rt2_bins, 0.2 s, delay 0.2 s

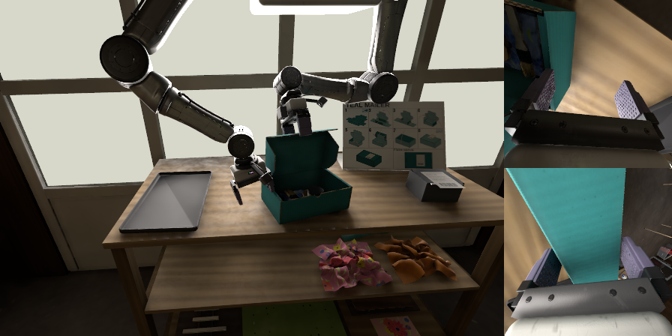R -28 24 237, -49 -9 -87, -85 -17 50, 94. L -93 170 83, 4 -21 -98, -19 96 -22, 94. Base. Camera -750 259 480, 90 -11 -43, -13 -99 -2

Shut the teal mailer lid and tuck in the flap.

0 116 125 114 131 115 128 1 128 128 128 128 128 128 0 128 128 128
